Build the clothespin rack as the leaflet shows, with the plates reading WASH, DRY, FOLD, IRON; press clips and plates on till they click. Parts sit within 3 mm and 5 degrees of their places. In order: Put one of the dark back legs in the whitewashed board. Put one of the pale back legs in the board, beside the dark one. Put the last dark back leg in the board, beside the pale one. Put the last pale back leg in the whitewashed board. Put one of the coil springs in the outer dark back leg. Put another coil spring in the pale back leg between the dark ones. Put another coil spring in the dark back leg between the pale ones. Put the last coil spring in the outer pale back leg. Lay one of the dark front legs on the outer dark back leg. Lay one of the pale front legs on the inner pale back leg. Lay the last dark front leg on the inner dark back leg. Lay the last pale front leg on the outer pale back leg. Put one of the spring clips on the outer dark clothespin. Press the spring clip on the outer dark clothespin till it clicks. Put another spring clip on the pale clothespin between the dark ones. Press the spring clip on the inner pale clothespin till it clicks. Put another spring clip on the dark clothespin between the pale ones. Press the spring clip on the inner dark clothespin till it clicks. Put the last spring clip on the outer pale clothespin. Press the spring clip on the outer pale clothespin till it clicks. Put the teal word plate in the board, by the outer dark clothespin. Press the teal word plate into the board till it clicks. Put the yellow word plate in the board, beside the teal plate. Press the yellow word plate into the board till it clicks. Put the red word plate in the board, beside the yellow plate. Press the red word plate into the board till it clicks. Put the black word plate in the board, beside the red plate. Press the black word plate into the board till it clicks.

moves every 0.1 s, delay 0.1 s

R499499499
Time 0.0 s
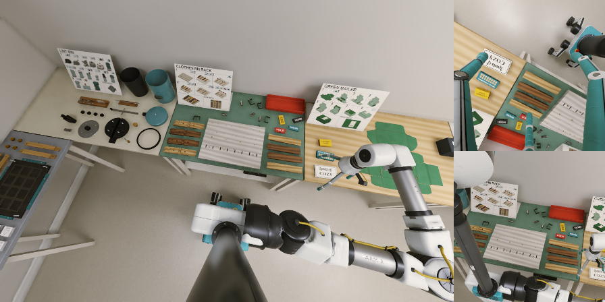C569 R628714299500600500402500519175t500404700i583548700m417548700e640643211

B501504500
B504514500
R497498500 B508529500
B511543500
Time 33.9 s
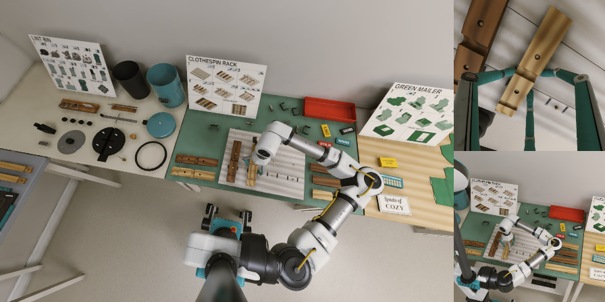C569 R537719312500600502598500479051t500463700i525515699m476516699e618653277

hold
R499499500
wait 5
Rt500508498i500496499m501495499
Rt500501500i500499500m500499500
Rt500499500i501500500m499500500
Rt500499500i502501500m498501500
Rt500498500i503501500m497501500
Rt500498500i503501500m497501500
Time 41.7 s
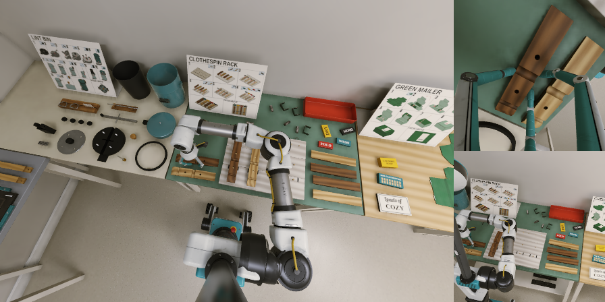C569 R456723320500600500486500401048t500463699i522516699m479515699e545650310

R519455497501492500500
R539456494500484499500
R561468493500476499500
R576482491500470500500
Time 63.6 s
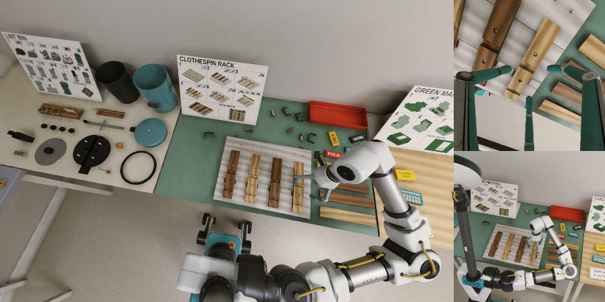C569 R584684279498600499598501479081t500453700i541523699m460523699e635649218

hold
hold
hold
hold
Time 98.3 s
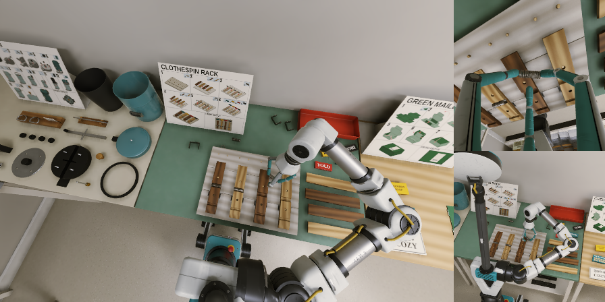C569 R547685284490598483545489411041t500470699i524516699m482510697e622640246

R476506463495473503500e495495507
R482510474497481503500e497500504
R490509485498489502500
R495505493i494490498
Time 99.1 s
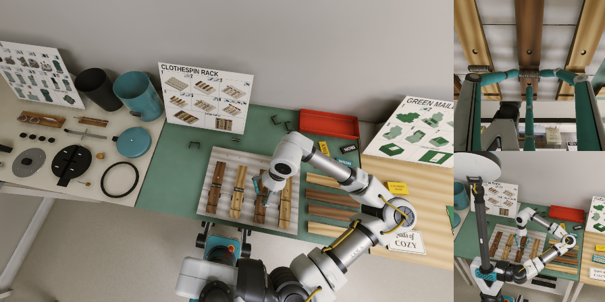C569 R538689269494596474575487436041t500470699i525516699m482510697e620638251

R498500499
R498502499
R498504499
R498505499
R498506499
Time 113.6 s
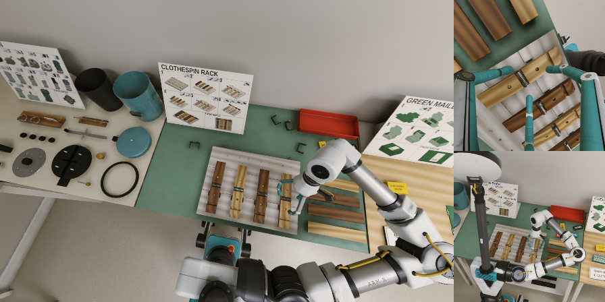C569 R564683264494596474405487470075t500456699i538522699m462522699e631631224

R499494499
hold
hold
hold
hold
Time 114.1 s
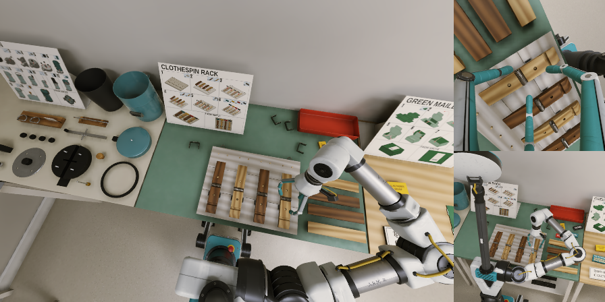C569 R564682264494596474405487470075t500456699i538522699m462522699e631630224

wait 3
B497498500
B489492500
B478484500
R501499497 B467475500
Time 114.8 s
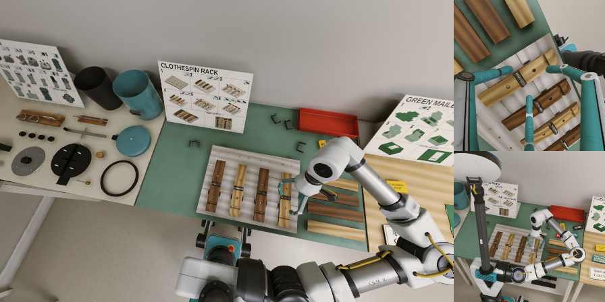C569 R565681264495596473405487470075t500456699i538522699m462522699e632630224

B458469501
B452464501
B449463500
R499499499 B449464500
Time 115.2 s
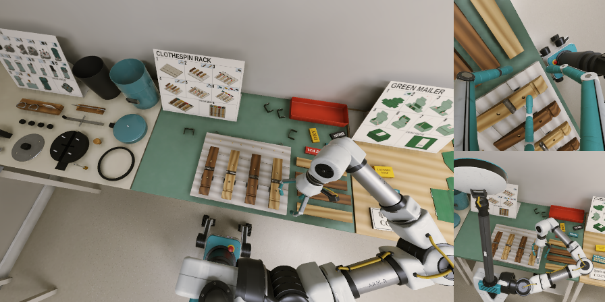C569 R565682264494596474405487470075t500456699i538522699m462522699e631631225

B453467500
R496498500500500499500 B459471500
B469478500
B480486500
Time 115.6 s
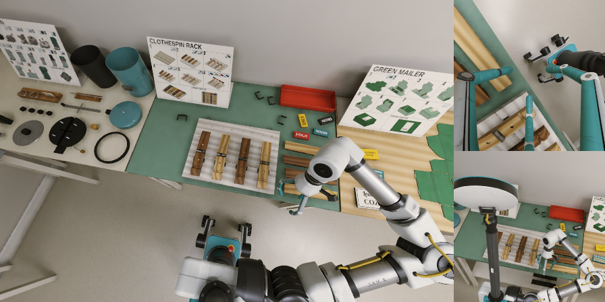C569 R564682265494596474405487470075t500456699i538522699m462522699e629631226

hold
hold
hold
hold
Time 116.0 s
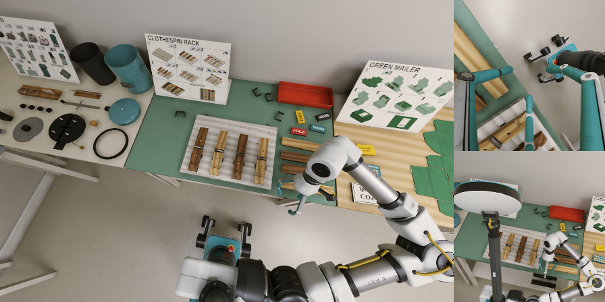C569 R563682264495596474405487470075t500456699i538522699m462522699e630630225

hold
hold
hold
hold
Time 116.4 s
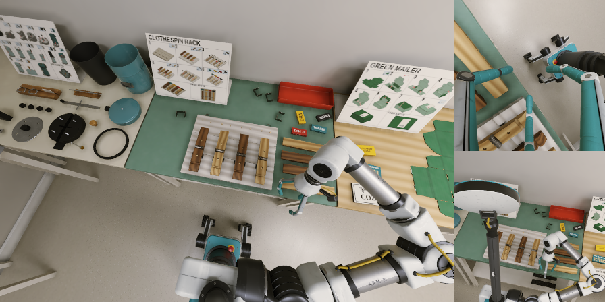C569 R564682264495596474405487470075t500456699i538522699m462522699e631630224

hold
R499499499500499500500
R501499500501492502500
R503499501502483504500
R505500502503472507500
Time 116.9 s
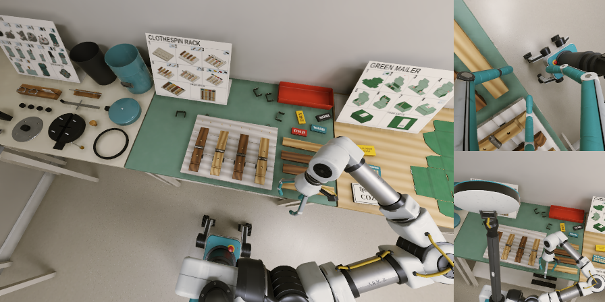C569 R564682264495596474406487469075t500456699i538522699m462522699e631630224

R507501503504464509500
R508501504505459510500
R509500504505456510500
R509500504505455509500e504505491
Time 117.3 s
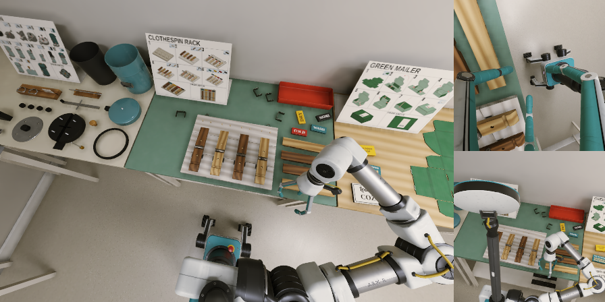C569 R567682265495597476424481438075t500456699i538522699m462522699e632633223

R509500504505454509500
R509501504505454509500
R509500504505454509500
R509501504505454508500
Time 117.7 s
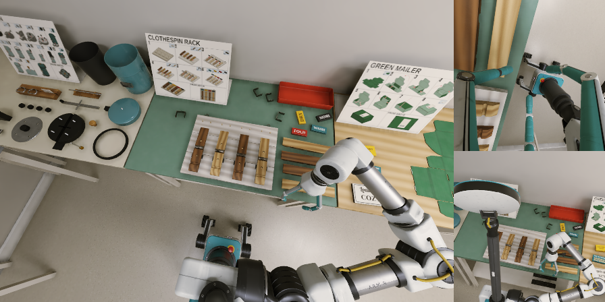C569 R570682267496598479467479408075t500456699i538522699m462522699e633634220

R509501504505454508500
R509501504505454508500
R509500504505454507500e503505490
R509500503504454507500
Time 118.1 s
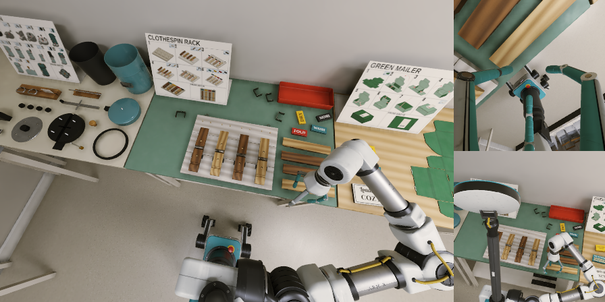C569 R573683268496598483519484403075t500456699i538522699m462522699e633637218

R509500504505453506500
R509501504504453506500
R510501504504453506500
R509501504504453505500
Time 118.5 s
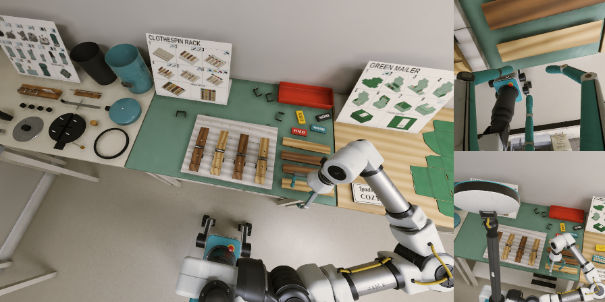C569 R577684271497599486565491425075t500456699i538522699m462522699e634639217

R509501503504453505500
R509501504504454504500e503504490
R509500504504454504500e502501490
R509500504504453504500
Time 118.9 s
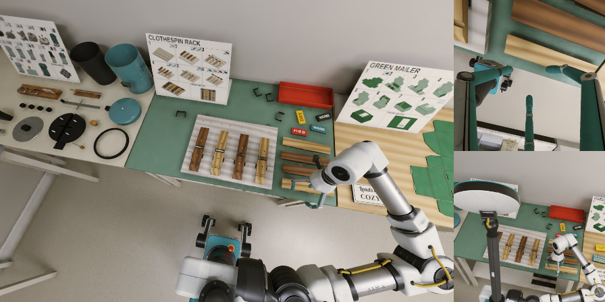C569 R580685273498599489595499468075t500456699i538522699m462522699e635641215

R509500504504453504500
R510501504504453503500
R510501504504453503500
R509501504504453502500
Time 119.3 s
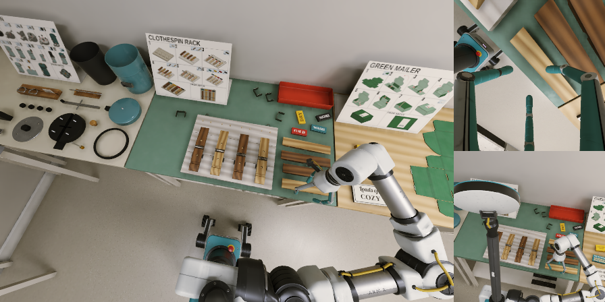C569 R584686274498600492598503519075t500456699i538522699m462522699e635641212

R509500504504453502500
R509500504503453501500
R509500504503453501500
R509501504503454500500e501500492
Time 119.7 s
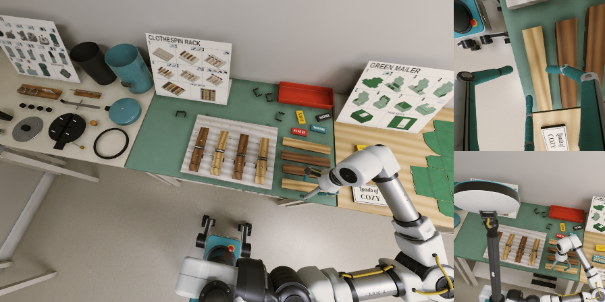C569 R587686276499600496575504566075t500456699i538522699m462522699e636643210

R508501503503457500500
R507500502503463500500
R505500502502470500500
R503499501501481500500
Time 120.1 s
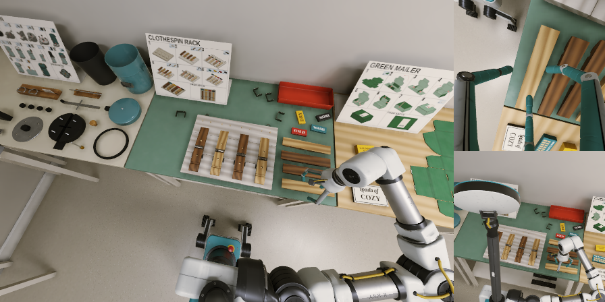C569 R590687277500600499535501594075t500456699i538522699m462522699e636643208

R501499501
hold
hold
hold
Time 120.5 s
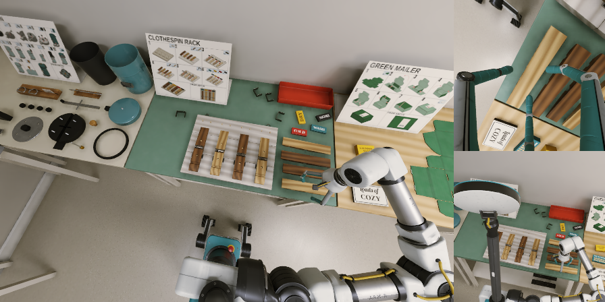C569 R591687278500600499519501598075t500456699i538522699m462522699e636643207

R500502514
R503504530
R505508547501499500500
R506510554
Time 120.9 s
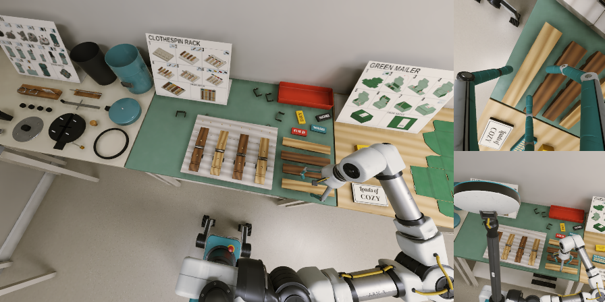C569 R592688284500600499519501598075t500456699i538522699m462522699e636643210

R506518550
R504526541501500499500
R502531526e497506513
R501529512
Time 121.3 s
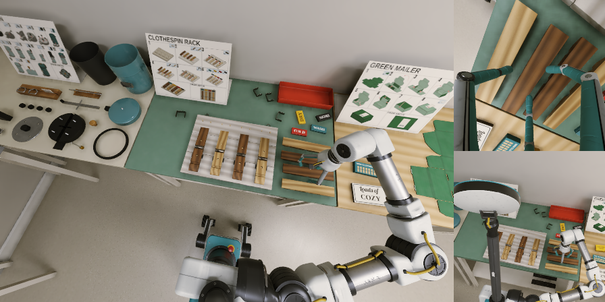C569 R594694299500600499518501598075t500456699i538522699m462522699e633643221

R500519503
R499510499
hold
hold
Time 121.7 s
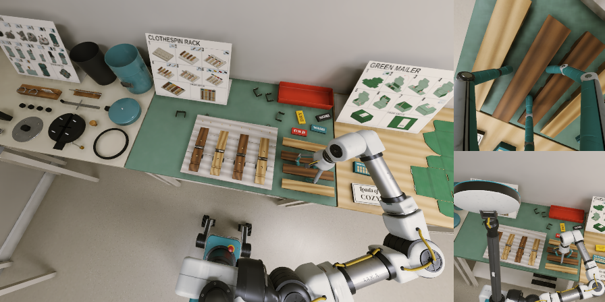C569 R595701301500600500518500598075t500456699i538522699m462522699e633645223

hold
Rt500503500i498499500m502499500
Rt500505500i496497500m504498500
Rt500505500
Rt500505500i496497500m504498500
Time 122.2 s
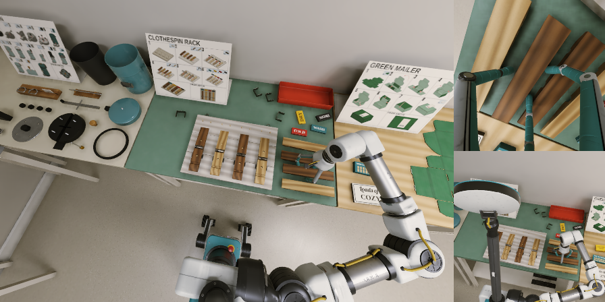C569 R595701301500600500518500598069t500460699i536520699m464521699e633645222

Rt500505500i496498500m504498500
Rt500505500i496498500m504498500
Rt500499500i496497500m504498500
Rt500499500i496497500m499500500
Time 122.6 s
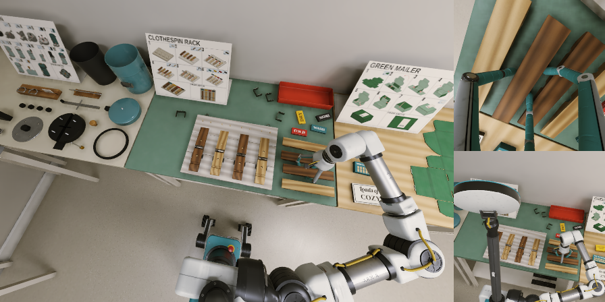C569 R595701301500600500518500598061t500464700i532519700m468519699e633645222

Ri496497500
Rt500504499i498498499m503498499
Rt500509498i494496498m509494498
Rt500510498i493495498m511493498
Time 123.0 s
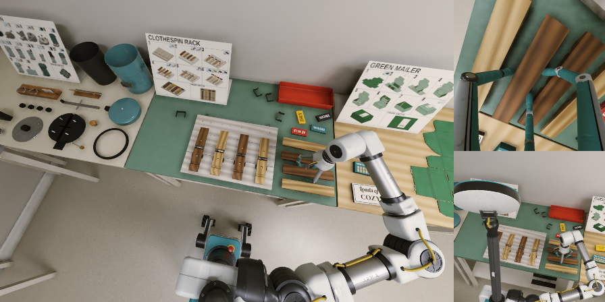C569 R595701301500600500518500598057t500463699i528518699m471518699e633645222

Ri493494498m507494499
Rt500509499i494492499m503495500
Rt500508499i497493499m501494500
Rm501493499
hold
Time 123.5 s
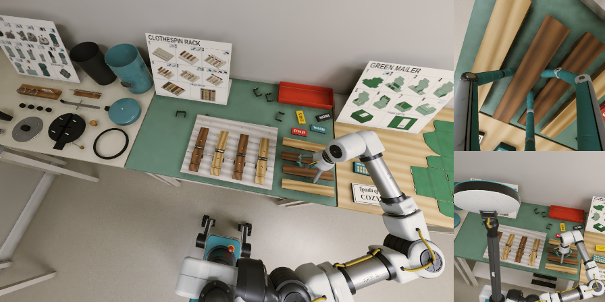C569 R595701301500600500518500598053t500463699i526517699m474517699e633645222

Ri498492499
Ri495495499m506495499
R499490500
R499475500
R492461501500507500500
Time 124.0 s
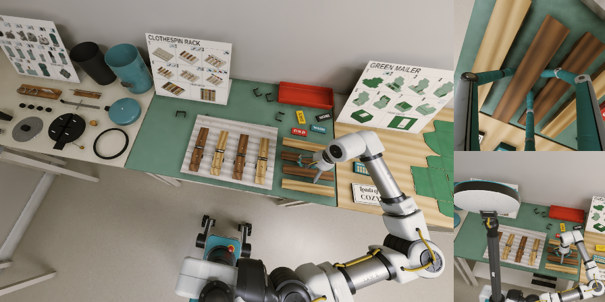C569 R595701301500600500518500598052t500463699i525517699m475517699e633645222

R480456503500519500500i496494499m502495499
R468463505500531500500
R459475507500539500500e489487527
R455486507500544500500e488488527
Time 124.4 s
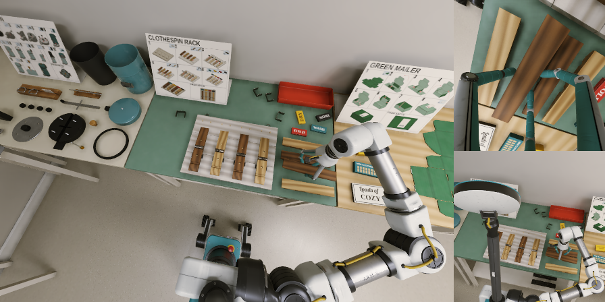C569 R590689302500600500534500594051t500463699i524517699m476517699e631641227

R453493507500546500500
R453497508500547501500i497494499m502494499
R453498508500547501500
R453499508500547501500
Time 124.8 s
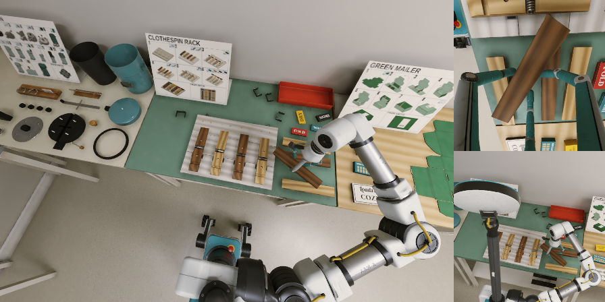C569 R576686305500600500575500567051t500463699i524517699m476517699e627637237

R453499508501547501500
R452499508501547500500i498493499m502493499e482490527
R453498507501547500500e480491528
R453498507500547501500e478490528
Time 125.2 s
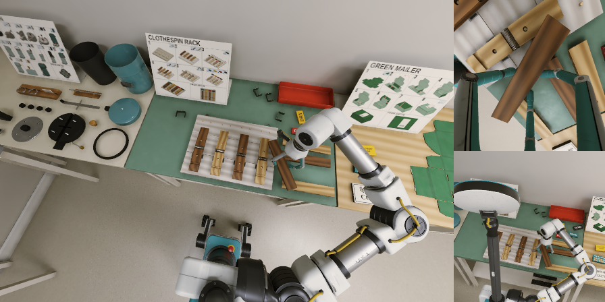C569 R561686308500600501598500520051t500463699i524517699m475516699e622635246

R453498508500547501500e477492528
R453499508500547501500e475491528
R453499508501547501500
R453499508501547500500
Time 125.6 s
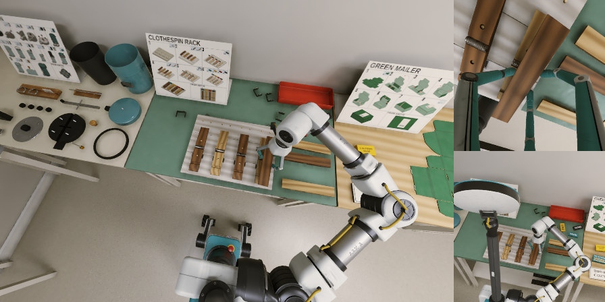C569 R547686311500600500595500468051t500463699i524516699m475516699e614631256

R453498507500547500500
R453498508500547501500
R453498508500547501500
R453499508501547500500m501494499e467488523
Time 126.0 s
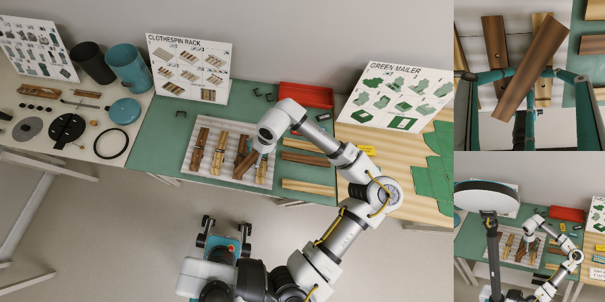C569 R532686314500600500566500425051t500463699i524516699m475516699e605628265

R453499508501547500500e465487522
R452499507501547500500e464488521
R453499508500547501500e463489520
R453498508500547501500i499493499e462490519
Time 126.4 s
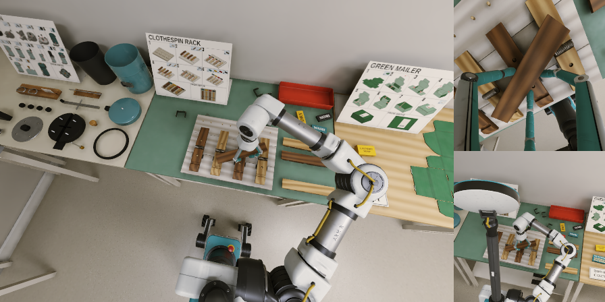C569 R517686317501600501519501402051t500463699i524516699m475516699e593624273

R454499508500547501500
R453498508501547501500
R453498508501547501500
R453499507500547500500
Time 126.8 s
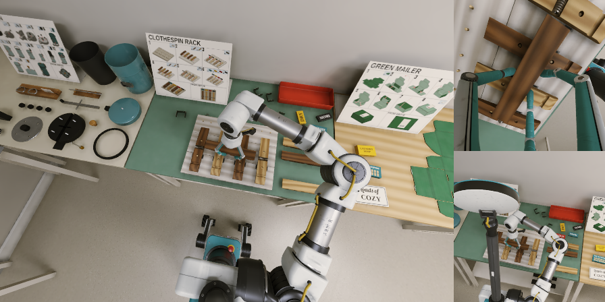C569 R502686320500600500467500405051t500463699i524516699m475516698e581620279

R453499507500547500500i499493499m500494500
R453499508500546500500
R453499508501546501500
R454499508501547501500
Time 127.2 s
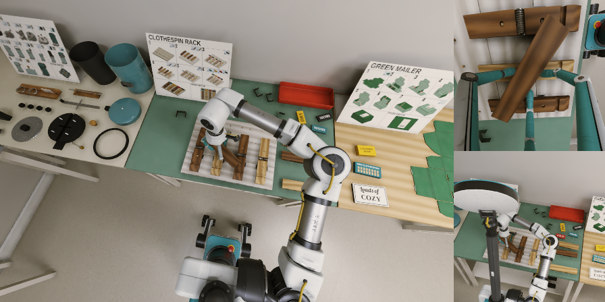C569 R488686322501600500424500435052t500463699i524516699m475516699e567617283

R454499508501547501500
R455499507500546501500
R457500507500543500500
R463502506500536500500
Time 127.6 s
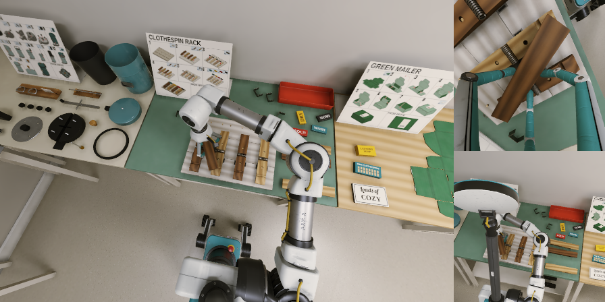C569 R472686326500600500401500487052t500463699i524516699m475516699e549615285

R471506504500528500500
R481507503501518500500
R490505501501510501500
hold
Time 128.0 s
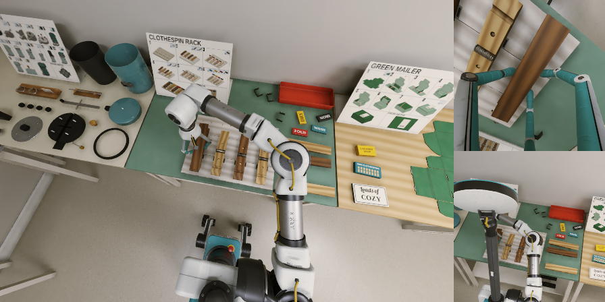C569 R464687327500600500401501516052t500463699i524516699m475516699e543615286

hold
R499499499500500500500
hold
hold
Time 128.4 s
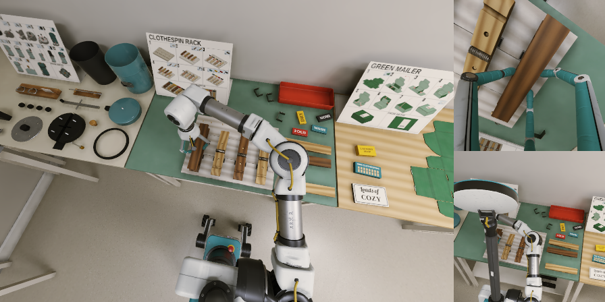C569 R463688328500600500402500520052t500463699i524516699m475516699e542616286

hold
R500501499
R501503500499500499500
R501505500
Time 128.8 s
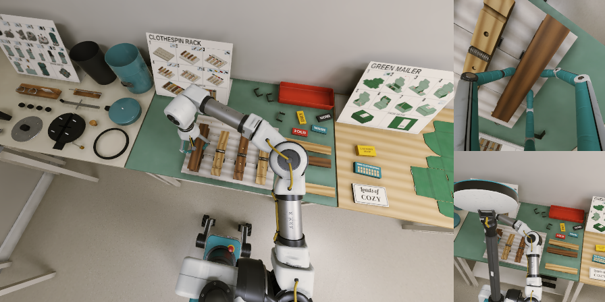C569 R463689328500600500402500520052t500463699i524516699m475516699e542616286

R501505500
R500505499
R499505499
R499505499
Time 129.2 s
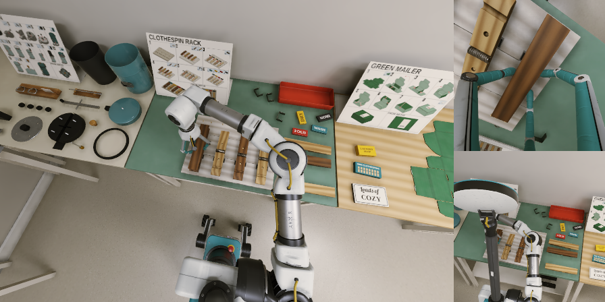C569 R463690328501600499402501520052t500463699i524516699m475516699e542617286

R499505499
R499505499
R500505499
hold
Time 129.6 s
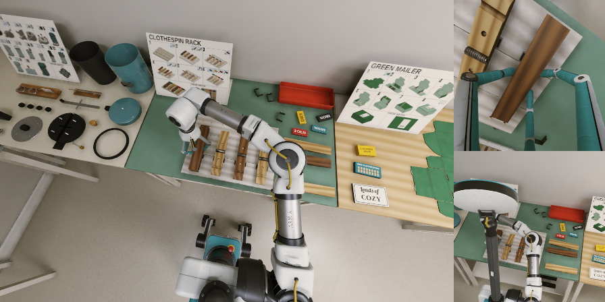C569 R463692328501600499402501520052t500463699i525516699m475516699e542618287

hold
R499499499
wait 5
Rt500508499i500494500
R500500500t500503500i500498500m500498500
Rt500499500i501500500m499500500
Rt500499500i501500500m499501500
Rt500498500i502501500m498501500
